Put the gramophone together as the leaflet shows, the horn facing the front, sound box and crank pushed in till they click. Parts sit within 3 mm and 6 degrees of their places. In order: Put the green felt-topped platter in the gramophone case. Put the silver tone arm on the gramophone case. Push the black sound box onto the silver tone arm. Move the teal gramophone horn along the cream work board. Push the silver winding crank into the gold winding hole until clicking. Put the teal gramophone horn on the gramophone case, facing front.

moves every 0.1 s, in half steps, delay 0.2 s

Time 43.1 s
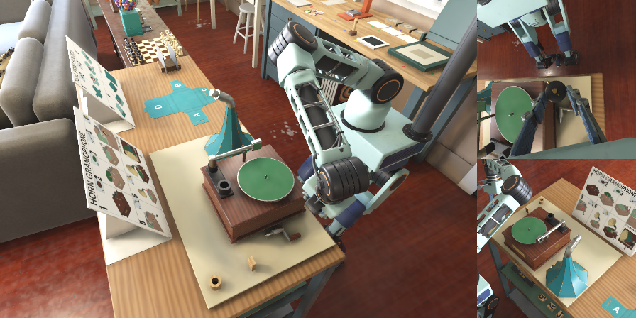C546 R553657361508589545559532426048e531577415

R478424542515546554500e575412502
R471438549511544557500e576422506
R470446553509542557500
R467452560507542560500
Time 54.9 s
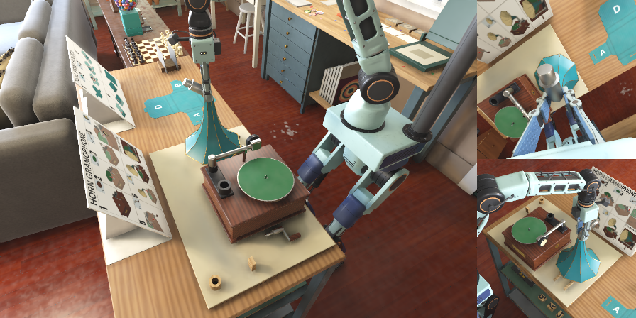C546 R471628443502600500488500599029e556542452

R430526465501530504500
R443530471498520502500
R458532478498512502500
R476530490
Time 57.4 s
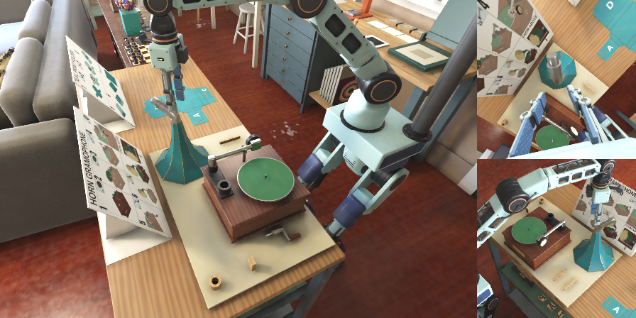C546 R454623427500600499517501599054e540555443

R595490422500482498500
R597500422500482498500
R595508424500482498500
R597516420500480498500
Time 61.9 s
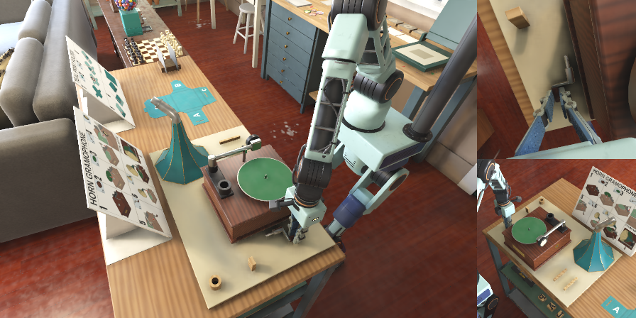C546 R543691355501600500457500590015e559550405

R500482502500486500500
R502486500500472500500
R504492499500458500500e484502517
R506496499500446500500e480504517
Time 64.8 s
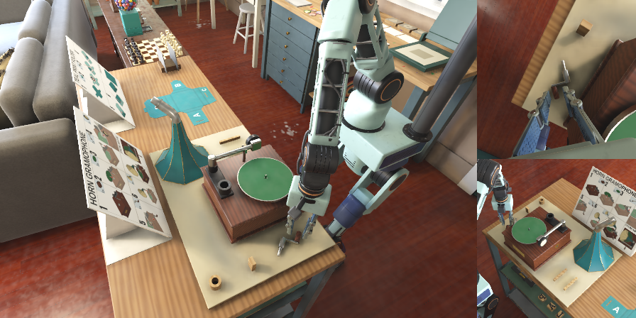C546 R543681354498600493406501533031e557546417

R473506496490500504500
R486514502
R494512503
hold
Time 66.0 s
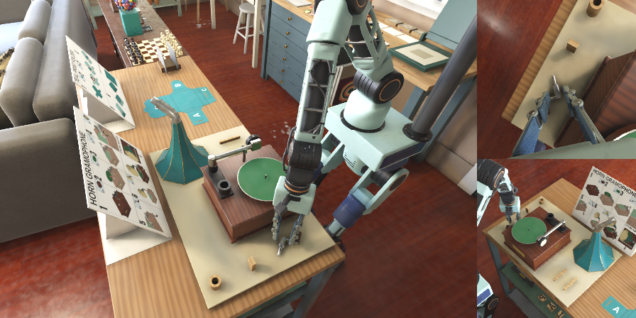C546 R534686351495598481405501532034e553548418

hold
R498502500
hold
hold
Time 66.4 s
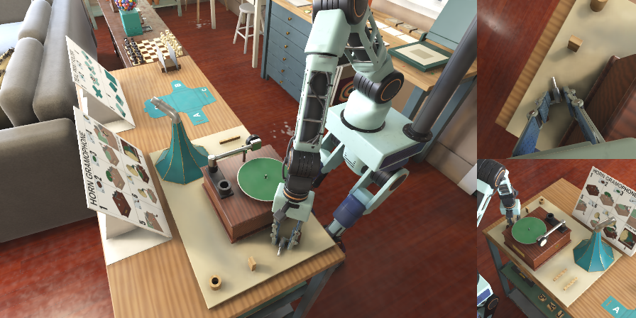C546 R534691350494598481405500532034e552551414

R500500500500500500466
hold
hold
hold
hold
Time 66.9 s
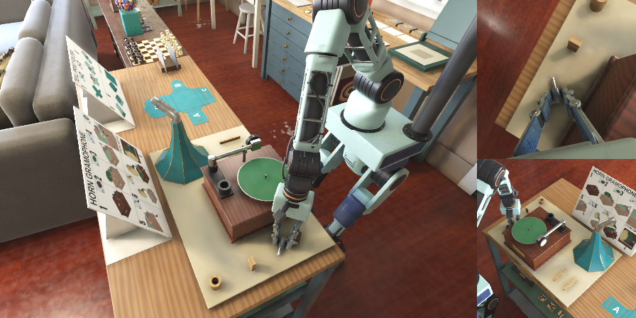C546 R534691350494598481405500532022e552551414

hold
R502498500
R500484500
R500466498
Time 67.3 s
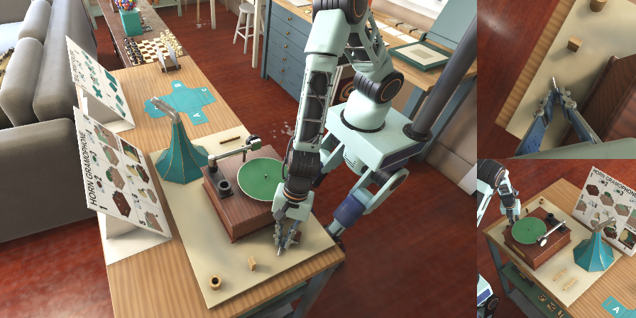C546 R534691350494598481405500532015e552551414

R500448500500498500500
R498432500500496500500
R493414507500492498500e512470561
R486402516500488498500e514468573
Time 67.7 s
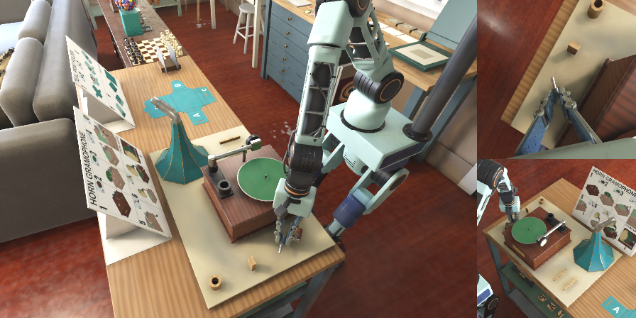C546 R534684350494598481405500532015e554548418

R477394532502484498500e522466577
R471390545502482500500e533468578
R462396557502480500500
R454404568502478498500
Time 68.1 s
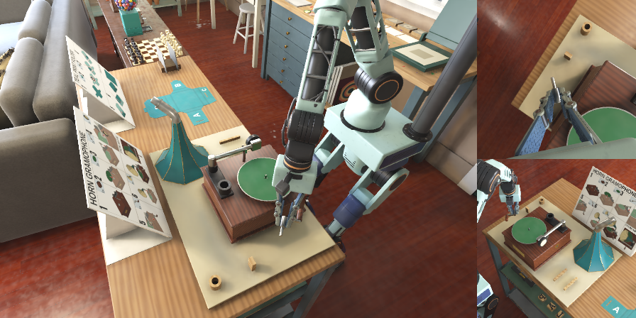C546 R531663354495598481403500524015e559540432

R448418579502476498500
R443432588502474498500
R437444599502472498500
R433460604502472498500
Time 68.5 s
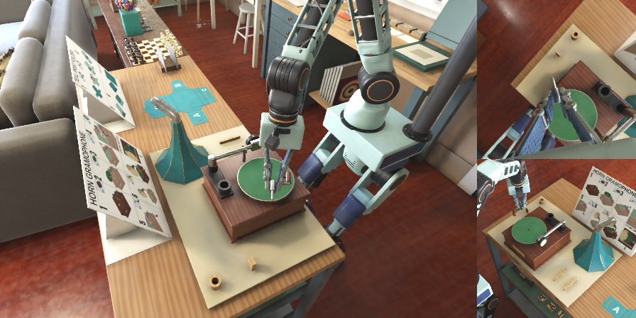C546 R522642368498598481400500508015e567535447

R432478606500474500500e481516560
R430496608500474500500e472524563
R432516608500474500500
R434534606500474500500
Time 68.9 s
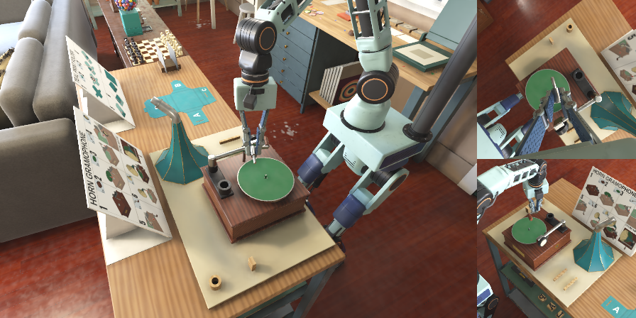C546 R510633387503598481401501489015e568536459

R439554599500476500500
R445570588500480500500
R451588577500482500500
R461598563500484500500
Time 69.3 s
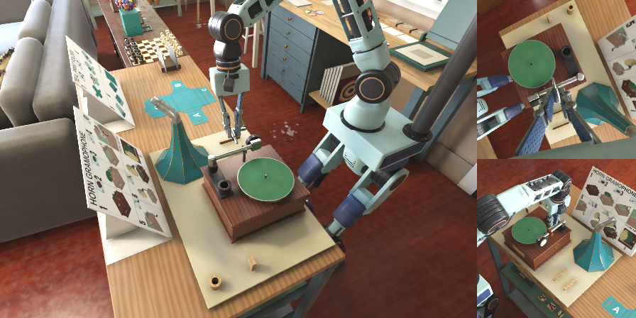C546 R494639413507598481405501468015e559544472

R472604543500488502500
R483598523500492502500e461550520
R495584509e467540511
R500570498500498502500e476530502
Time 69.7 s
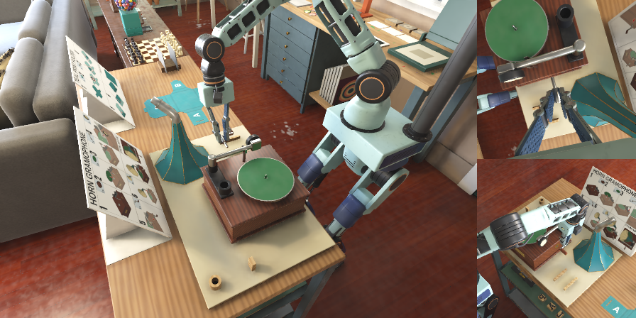C546 R485660427511598481410501457015e548556480

R505546491e485516496
R505528491e491508497
R505516491e493504497
R505512491e495504497
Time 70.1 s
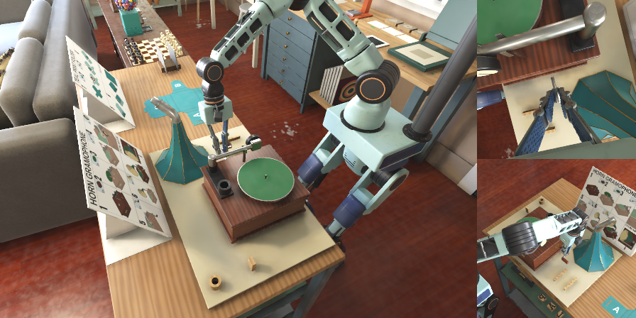C546 R485676427510598482411501454015e542564482

R503506495e497502496
Re500500498
hold
hold
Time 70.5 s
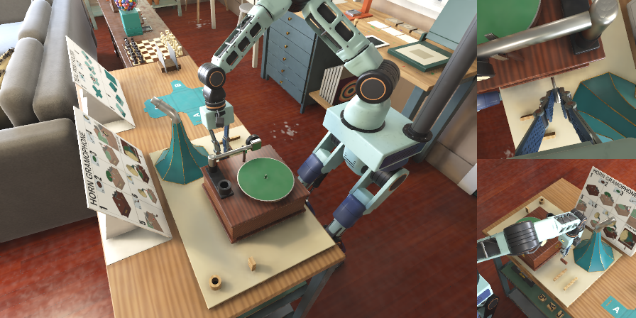C546 R486679426510598482411501455015e541564481

R503498493
R506496487
R506496485
R506498485
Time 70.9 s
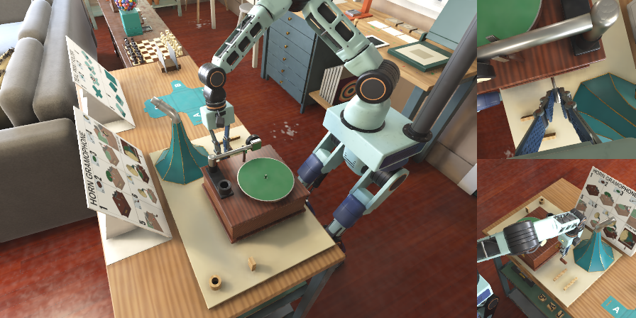C546 R486678425510598482411501455015e541564481

R508500485
R508500485
R508500485
R508500485
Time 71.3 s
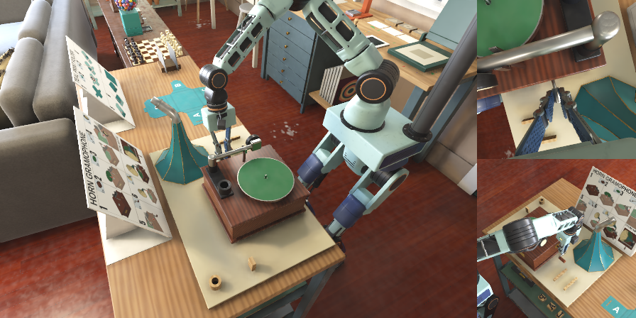C546 R487678423509598483411501455015e541563479

hold
hold
R503500495
R499500504
R494498513
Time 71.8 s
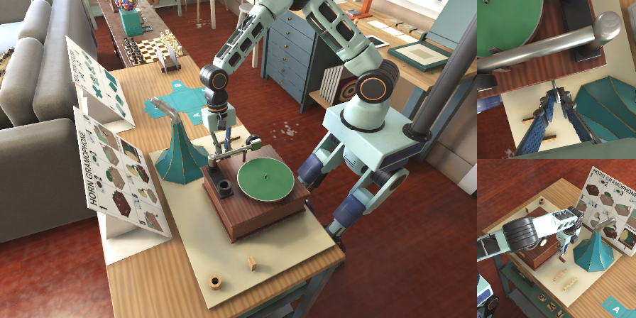C546 R487678423509598483411501455015e541563479

R491498518
R494500513
hold
hold
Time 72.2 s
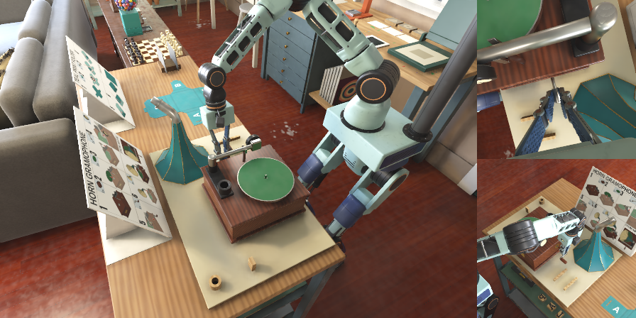C546 R486678425510598482411501455015e541564481

hold
R503500493
R506500489
R508500487
R508500487
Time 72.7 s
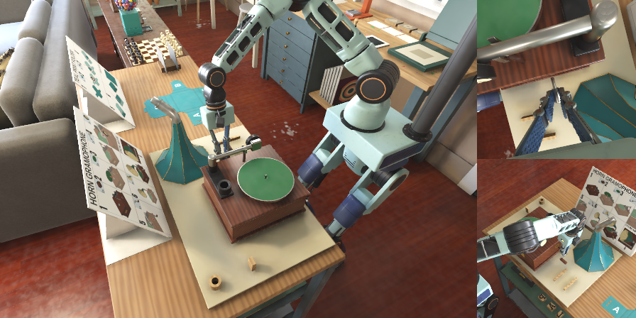C546 R486678425510598482411501455015e541564481

R508500485
R508500485
R508500485498500498500
hold
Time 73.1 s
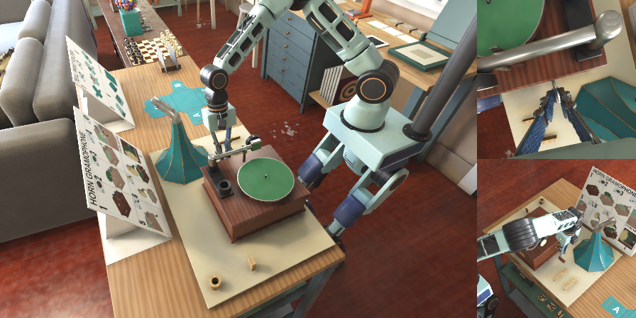C546 R487678423509598483411501455015e541563479

hold
R501500494
R496500503
R494500511
R491500518e501508516
